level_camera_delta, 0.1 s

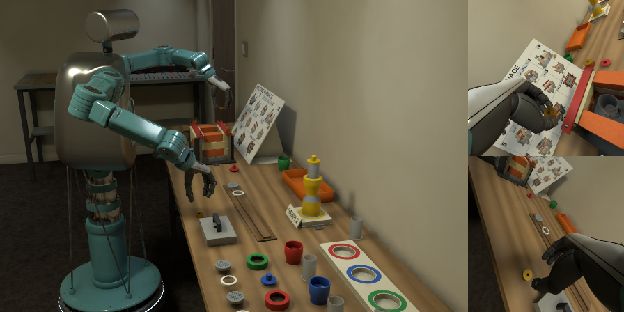R -115 619 1424, 0 100 0, 74 0 68, 43, tips 15 18 124, 21 76 125, 4 76 125. L -59 495 2134, 1 100 0, -96 0 29, 19, tips 15 -28 125, 22 -63 126, 4 -62 125. Base. Camera 699, 0 32 95, 100 1 0

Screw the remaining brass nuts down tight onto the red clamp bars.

R500500500500500500500t500500500i500500500m500500500 L500500500500500500485t503488497i499508498m500504498 B500500500
